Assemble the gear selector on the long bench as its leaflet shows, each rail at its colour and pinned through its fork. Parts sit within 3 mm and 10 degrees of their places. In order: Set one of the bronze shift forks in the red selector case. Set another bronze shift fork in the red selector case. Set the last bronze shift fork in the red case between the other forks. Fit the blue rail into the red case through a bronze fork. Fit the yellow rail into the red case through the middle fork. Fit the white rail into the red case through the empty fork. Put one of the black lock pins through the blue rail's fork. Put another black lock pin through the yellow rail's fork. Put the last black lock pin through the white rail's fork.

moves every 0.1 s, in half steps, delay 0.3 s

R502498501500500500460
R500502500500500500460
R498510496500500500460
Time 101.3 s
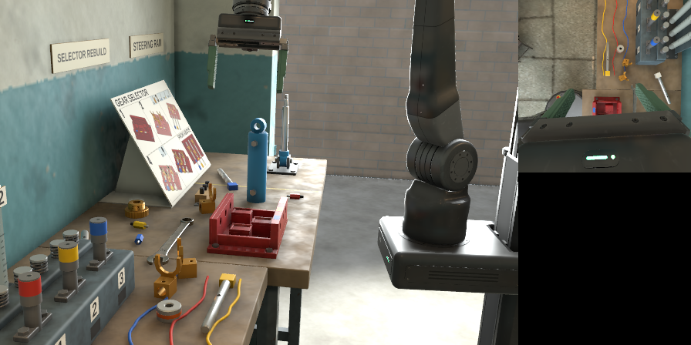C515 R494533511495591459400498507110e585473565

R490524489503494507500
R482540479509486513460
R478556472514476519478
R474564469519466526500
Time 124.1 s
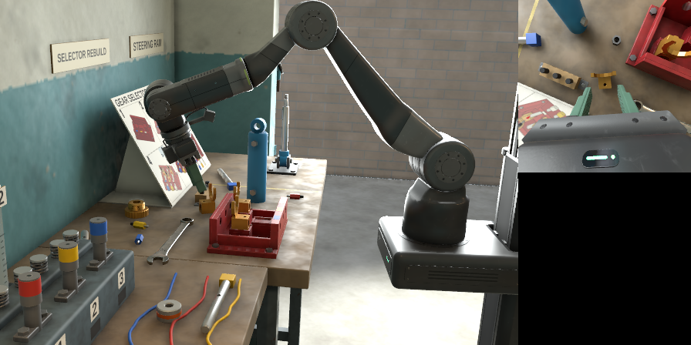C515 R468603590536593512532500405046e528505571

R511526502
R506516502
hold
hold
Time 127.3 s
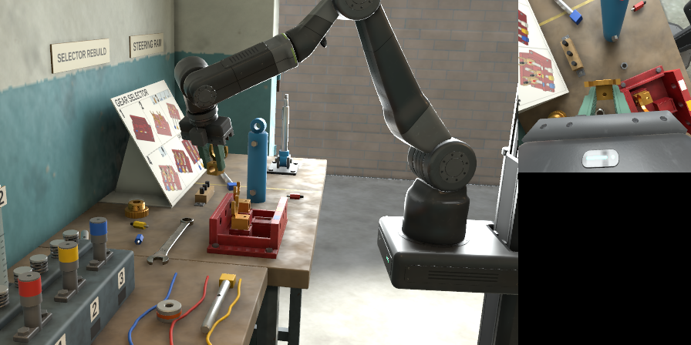C515 R477588583515593534591500459028e547489564

R536484462500440500500
R536488462500438500500
R536490462500438500500
R538494460500440500500
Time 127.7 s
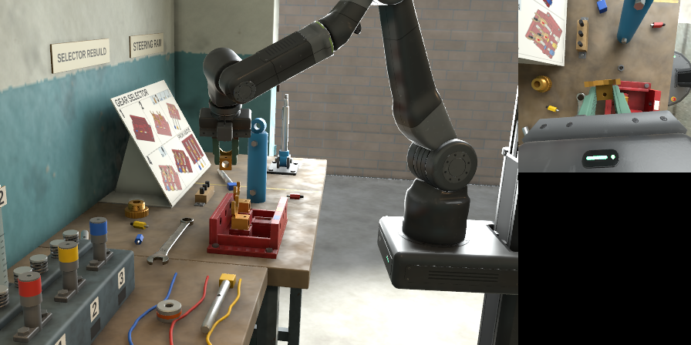C515 R484583575498593537600500506028e561481562

R538496460500440500500
R538498460500438500500
R536502462498438499500
R536508462498438499500
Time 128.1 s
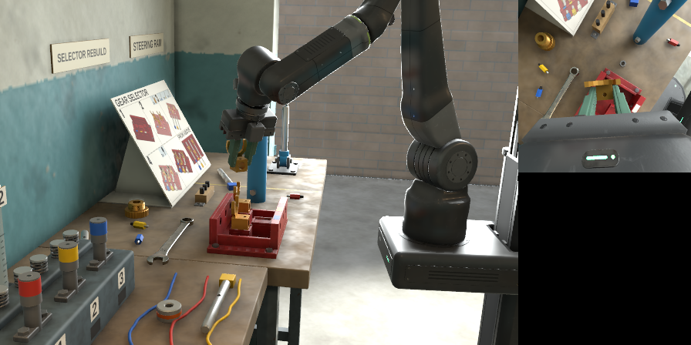C515 R492581566481593533586500551028e575476563

R534514462499438502500
R533522464499440502500
R530532467500444500500
R521542478500458500500
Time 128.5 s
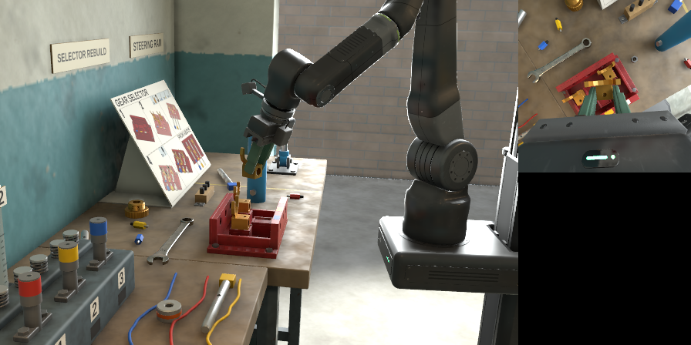C515 R500583557468593520552500585028e587473566

R512544489498476499500
R506534494498490499500
R501518498500498500500
R502508501
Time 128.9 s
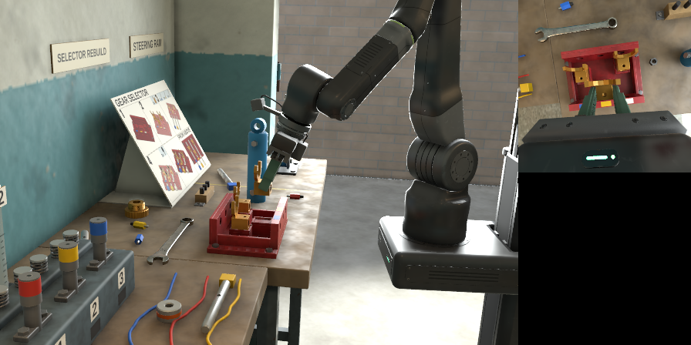C515 R505591551463593507518500598028e590472566

hold
hold
hold
R499502502497500498500
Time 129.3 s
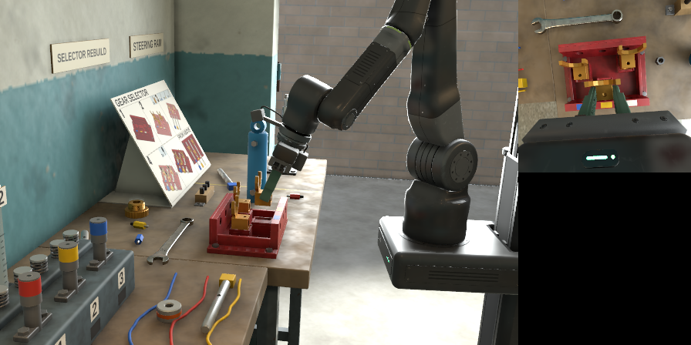C515 R505595550463593506516500599028e586473564

R499510502493500496500
R499520502492500495500
R499526502492500495500
R500526500492500495500
R502522501493500496500
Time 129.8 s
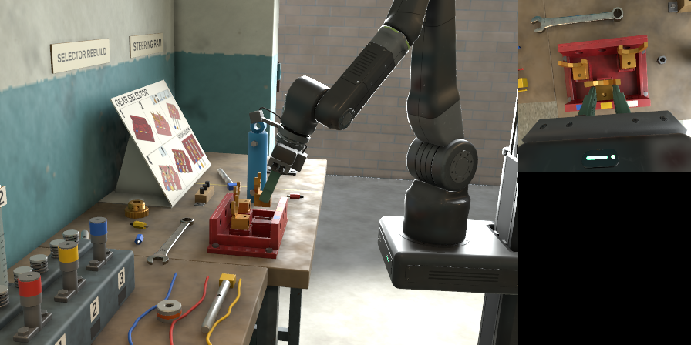C515 R505596550465594504516502599028e585473564

R502516501495500497500
R501512503
R500506504
R500502504
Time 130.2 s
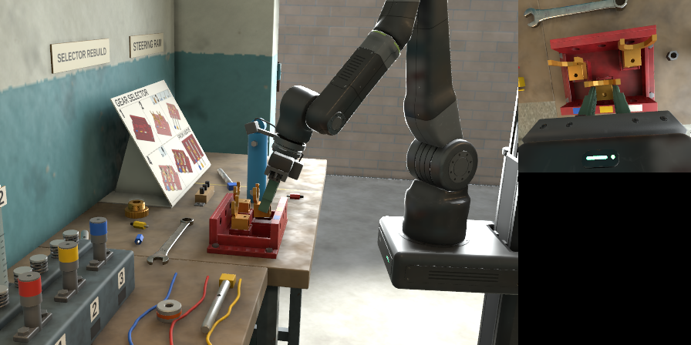C515 R505602550469595498516507598028e580475563

R500502504505500503500
R500502504510500506500
R501504503512500510500
R501506498514500511500
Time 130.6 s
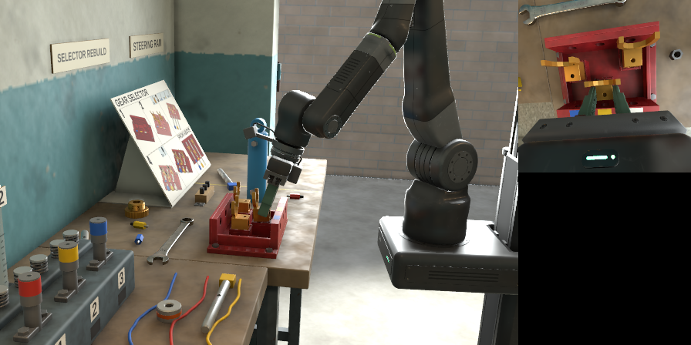C515 R505604551470595497516509598028e578475562

hold
hold
hold
hold
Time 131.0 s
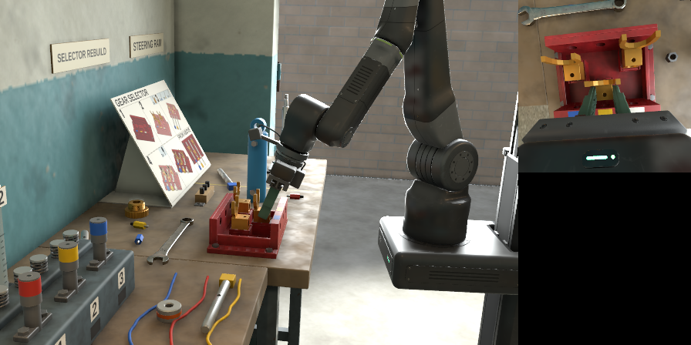C515 R505605551463593505516501599028e577476560

hold
hold
hold
R502498501
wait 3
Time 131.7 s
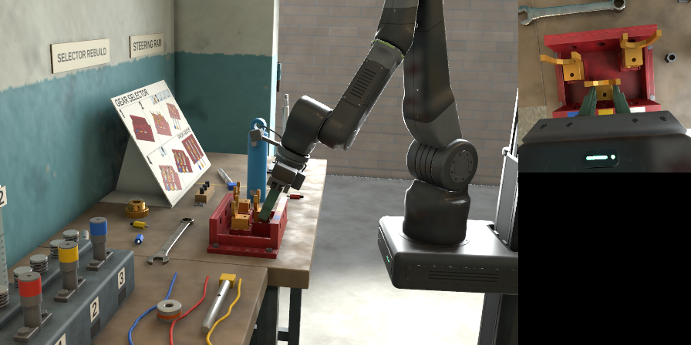C515 R505606551463593506516500599028e577476560

R500500500500500500510
hold
hold
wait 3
R502496501
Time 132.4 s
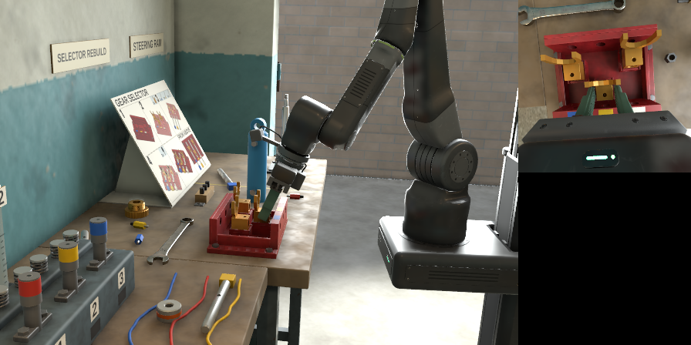C515 R505606550463593506516500599038e577476560

R503490502
R506480502
R507470500
R507458500500500500506
R511440502500502500500
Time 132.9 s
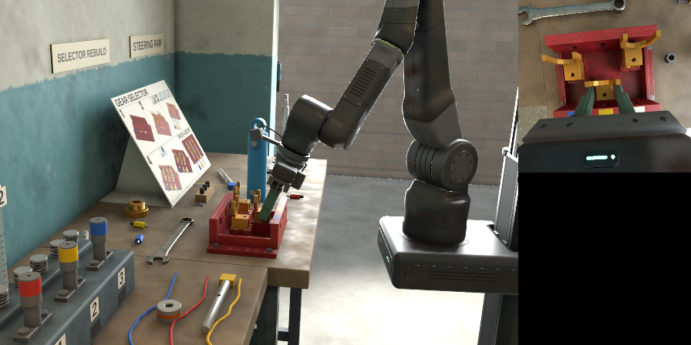C515 R505605551463593506516500599038e578476560

R513420506497504498500
R514400511492510495500
R512388522488518492500
R507390538487524491500
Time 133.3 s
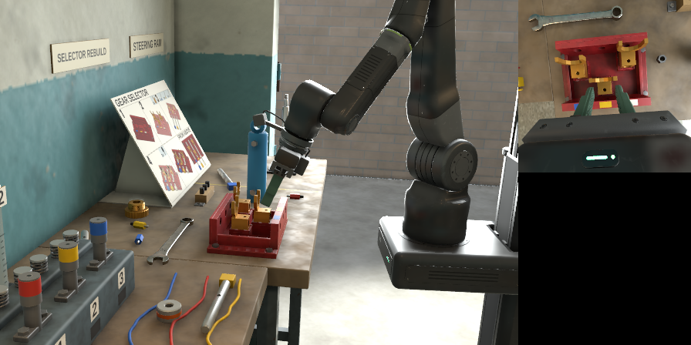C515 R507595550463593506516500599038e587473565

R500396552485526490500
R491412573484526488500
R482430591484526488500
R474454604486526489500
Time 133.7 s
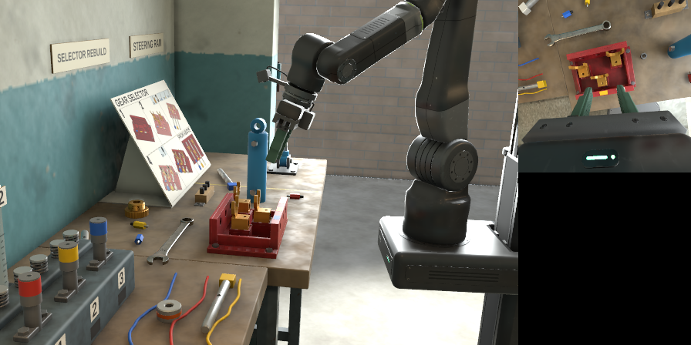C515 R509572555468595502528507596044e605470575

R468476613489526488500
R463492617490528486500
R463500617488528485500
R463502617488528485500
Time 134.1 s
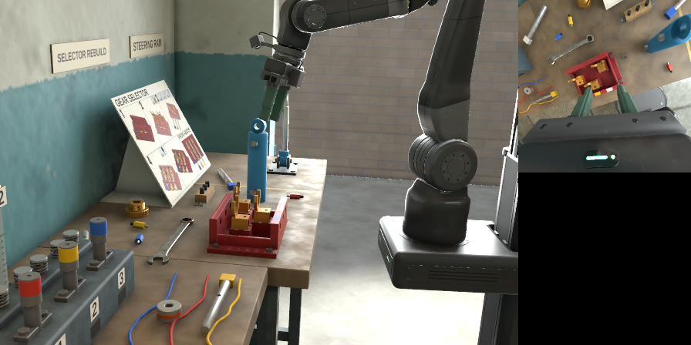C515 R506556574476597495547516587044e608470576

R463502617490528486500
R464506615491526487500
R467512612493526486500
R468530605491526485500
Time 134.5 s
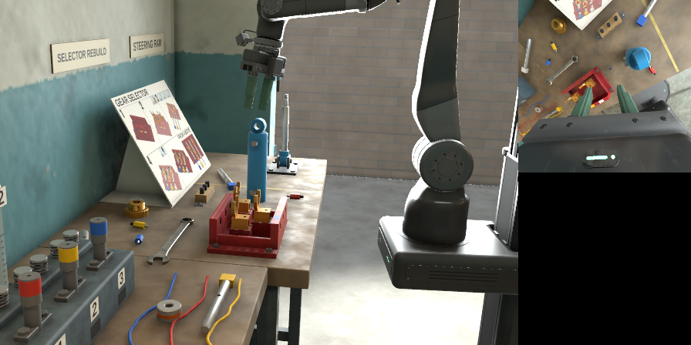C515 R498555599485598490565518574044e592471578

R471550598491526485500
R475574584493528486500
R481592564494528484500
R486606544494526484500
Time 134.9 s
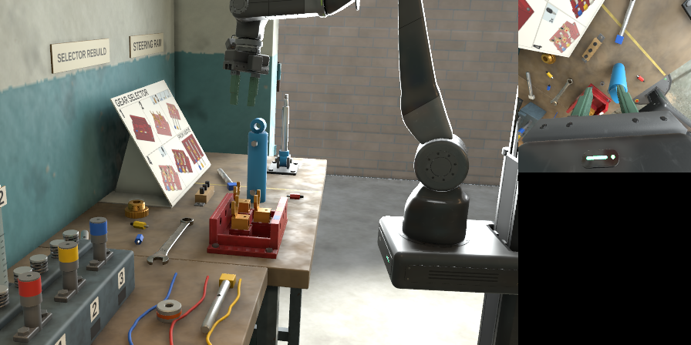C515 R490558624493598484580515558044e572477588

R492612528495524485500
R499614513497522486500
R501608503498518489500
R501586498499510494500
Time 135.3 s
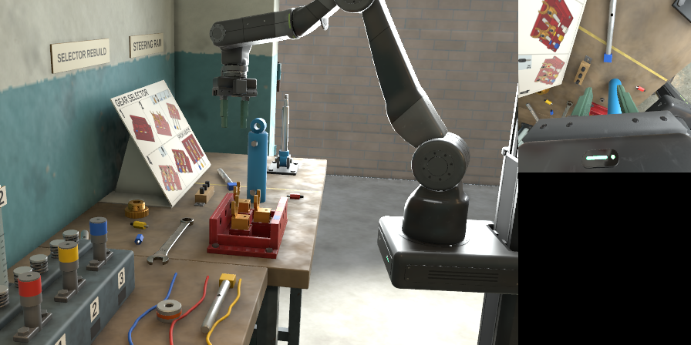C515 R485578639502598478592507539044e555487601

R502560497
R503534495500500500500
R502518497
R501506498
